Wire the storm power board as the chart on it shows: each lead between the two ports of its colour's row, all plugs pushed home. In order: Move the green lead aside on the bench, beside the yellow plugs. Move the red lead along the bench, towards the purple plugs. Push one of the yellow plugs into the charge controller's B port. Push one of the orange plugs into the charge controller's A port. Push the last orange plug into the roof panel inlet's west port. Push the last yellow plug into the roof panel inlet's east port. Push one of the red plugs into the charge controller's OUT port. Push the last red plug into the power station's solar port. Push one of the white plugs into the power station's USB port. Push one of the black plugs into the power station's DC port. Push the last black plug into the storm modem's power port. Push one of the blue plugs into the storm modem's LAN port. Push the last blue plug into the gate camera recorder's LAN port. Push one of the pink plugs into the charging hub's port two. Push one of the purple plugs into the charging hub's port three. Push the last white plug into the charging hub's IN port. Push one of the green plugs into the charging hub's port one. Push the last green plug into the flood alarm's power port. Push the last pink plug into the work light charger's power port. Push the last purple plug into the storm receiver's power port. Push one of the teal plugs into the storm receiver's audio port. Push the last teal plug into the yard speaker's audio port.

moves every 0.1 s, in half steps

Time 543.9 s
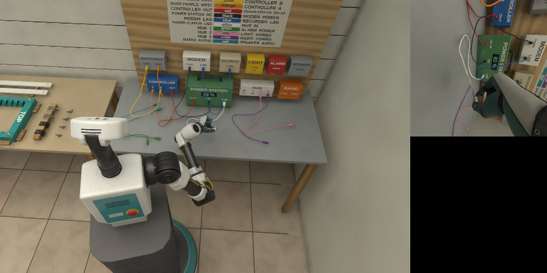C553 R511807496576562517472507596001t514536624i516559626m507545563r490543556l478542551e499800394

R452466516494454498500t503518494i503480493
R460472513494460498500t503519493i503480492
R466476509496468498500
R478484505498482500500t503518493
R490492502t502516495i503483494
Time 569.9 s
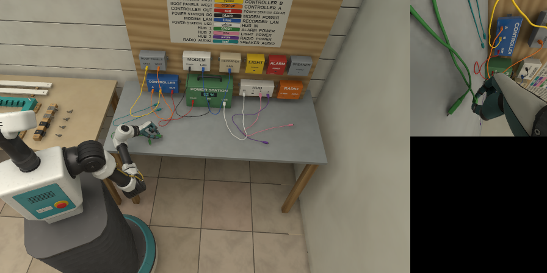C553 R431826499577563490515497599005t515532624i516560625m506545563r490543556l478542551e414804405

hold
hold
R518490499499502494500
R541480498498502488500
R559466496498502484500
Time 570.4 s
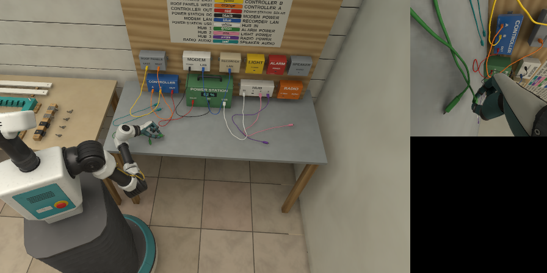C553 R435824499579560489516497599005t515532624i516560626m506545563r490543556l478542551e417803406

R564454493499502482500
R562436493499504480500
R553422493499504478500
R539410493501502476500
R527406492503502478500
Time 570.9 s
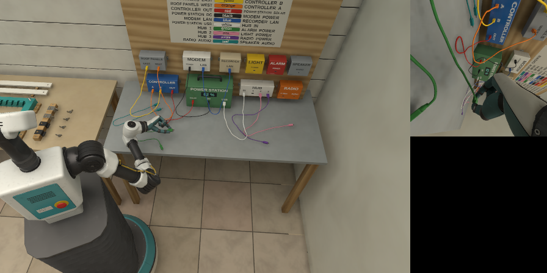C553 R450808498588545487517495598005t515532624i516560626m506545563r490543556l478542551e433795408

R516402490503502478500
R505400491505500480500m500499501l500500501
R493400489504498482500
R486398488506496485500
R478398487506496487500
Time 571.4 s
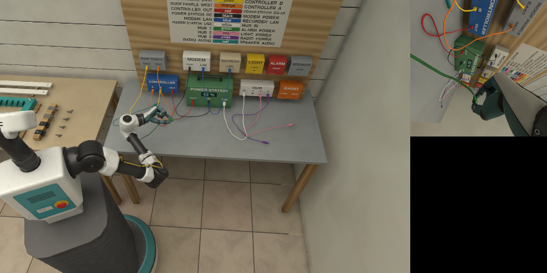C553 R451783495594531489515488598005t515532624i516560626m506544564r490543556l478542551e443788412

R471400488508494489500
R467400487509492491500
R465404487509490491500
R467412487509490491500
R471422488509492493500
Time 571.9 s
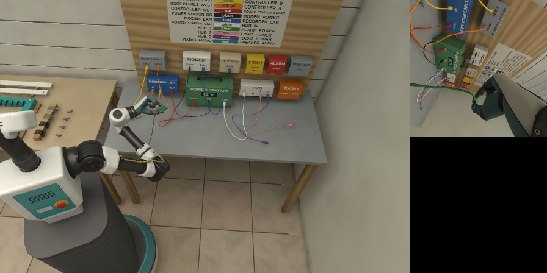C553 R444760492597524499506480598005t515532624i516560626m506544564r490543556l478542552e443785419

R475434488507492495500
R479446491507494495500
R487468494505496497500
hold
hold
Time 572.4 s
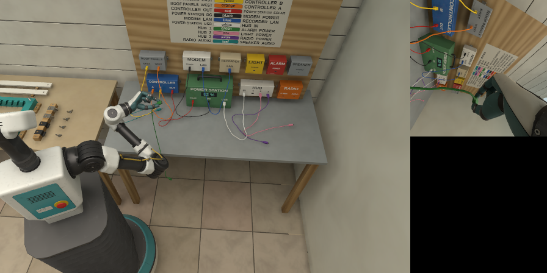C553 R441749491598522504501475597005t515532624i516560626m506544564r490543556l478542552e442785422

hold
hold
hold
R494498501
hold
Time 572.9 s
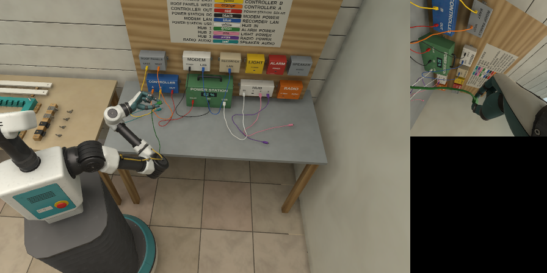C553 R441749491598521504501475597005t515532624i516560626m506544564r490543556l478542552e441785422

R494496499
hold
hold
hold
hold
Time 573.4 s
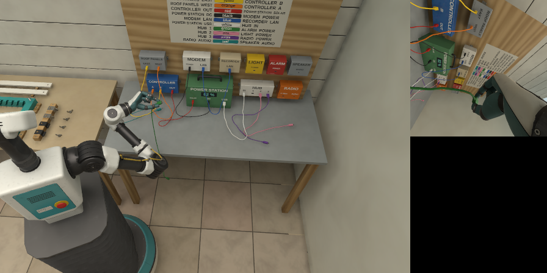C553 R441749491598522504501476597005t515532624i516560626m506544564r490543556l478542552e441786422

hold
hold
hold
hold
hold
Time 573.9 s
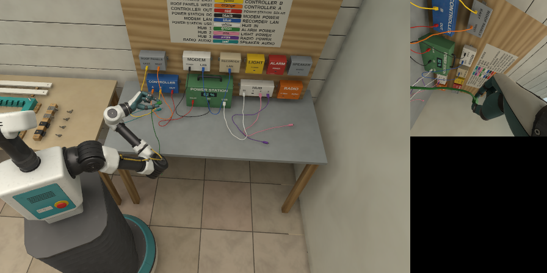C553 R441749491598522504501475597005t515532624i516560626m506544564r490543556l478542552e441786422

hold
hold
hold
hold
hold
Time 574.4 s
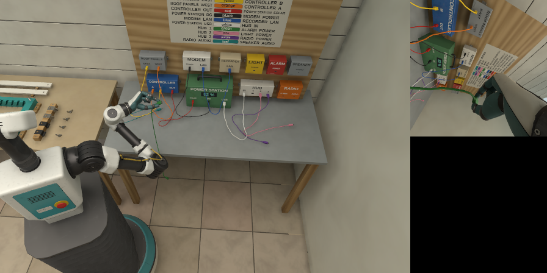C553 R441749491598522504501476597005t515532624i516560626m506544564r490543556l478542552e441786422

hold
R494486503502498500500
R493472507504498503500
R492460511506498503500
R492452515506498503500
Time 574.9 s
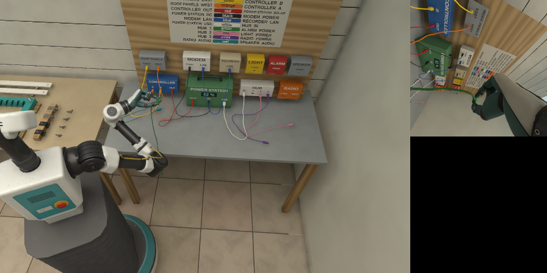C553 R440745492597523506501473596005t515532624i516560626m506544564r490543556l478542552e440785426

R492448517505496505500
R491446519505494507500
R491444519507492507500
R489442521507490509500
R485430522507486511500
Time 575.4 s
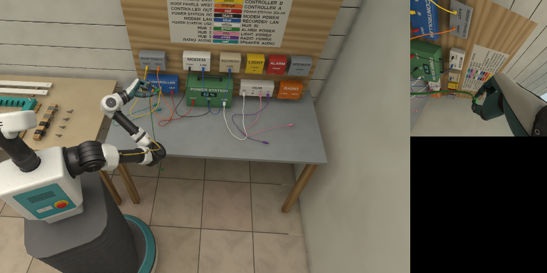C553 R439733497595528512497469595005t515532624i516560626m506544564r490543556l478542552e437780437

R483418524507482511500
R481408524509478511500
R479402521508474513500
R477394519507468511500
R475392519507466509500
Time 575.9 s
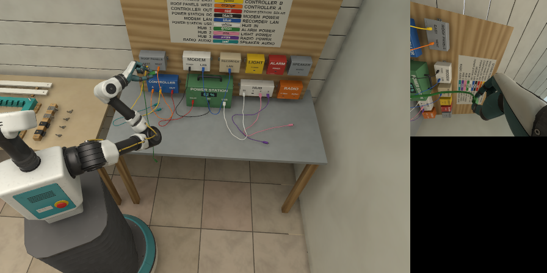C553 R436714503588536530485463592005t515532624i516560626m506544564r490543556l478542552e432768454

R471390516505462505500t502510497i501490497m500501499
R466388511506456503500t501509498i500492498l501500500
R457390502504452499500t502510497i501491497
R450394493503448494500t502512496i502489496
R439402485503446490500t501510497i502489496l500500499
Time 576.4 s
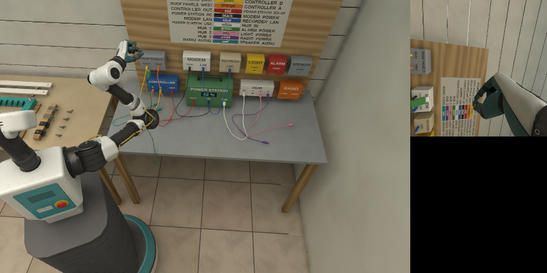C553 R427685508568537563450460577000t516540622i517552623m506545563r490543556l478542551e429748466

R435414477504446486500t500507498i501491497
R439434473504454486500t499497502i499502502m500498512r500497510l501497508
R462464483501474490500t499498502i499502502
Rt500500502i500500502
Rt500502501i500498500
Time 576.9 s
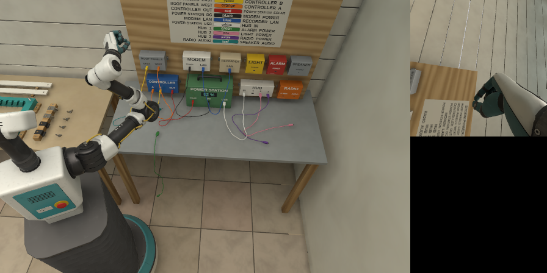C553 R417673504550530581427464558000t515538624i516553625m506543573r490540565l479539558e431737467

Rt500504500
Rt500503499i501496499
Rt501510497i502490497m500500498r500500498l500501499
Rt500505498i501494498m500500497r500500497l501500497
Rt500504499m500500497r500500497
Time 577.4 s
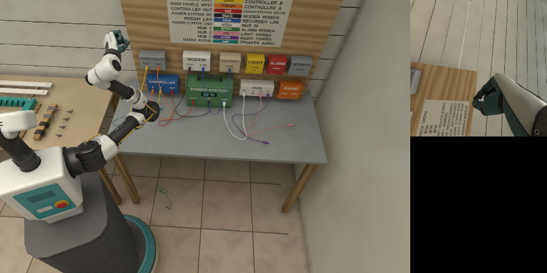C553 R416673505549530581427464558000t515540624i517551626m506543574r490540565l479539559e431738467

Rt500504499m500500497r500500497l500500497
Rm500500497
Rm500500497r500501498l500501499
Ri501496499
hold
